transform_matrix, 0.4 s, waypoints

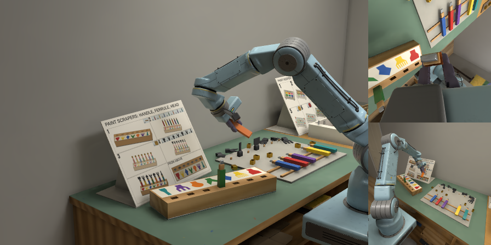R 529 112 1049, -22 -58 -78, -7 -79 61, 21. Base. Camera -519 1486 1526, 66 -70 -26, -73 -69 0
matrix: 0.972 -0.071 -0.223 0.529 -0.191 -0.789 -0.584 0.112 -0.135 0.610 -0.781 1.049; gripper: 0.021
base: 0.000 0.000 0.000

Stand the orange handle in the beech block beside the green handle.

matrix: 0.938 -0.272 0.213 0.531 -0.094 -0.794 -0.600 0.216 0.333 0.543 -0.771 1.059; gripper: 0.000
